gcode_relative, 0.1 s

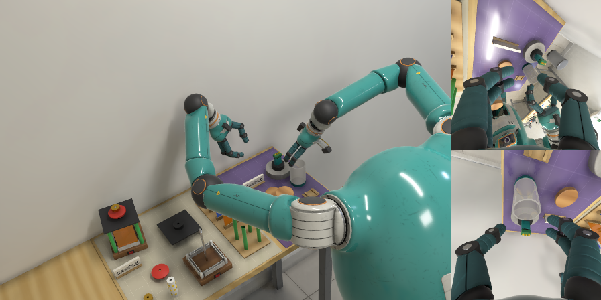R 487 -36 122, 42 16 -89, -32 95 1, 68, tips 0 -43 146, 12 43 147, -12 42 146. L 582 122 178, -15 -51 -85, 43 -80 41, 38, tips 0 28 146, 12 -27 146, -12 -27 147. Base. Camera -524 705 1161, 71 -34 -62, -50 -86 -11

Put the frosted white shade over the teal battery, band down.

T1 G91 G1 X-4.1 Y-0.8 Z-2.5 A-0.1 B-0.1 C0.5 S67.8
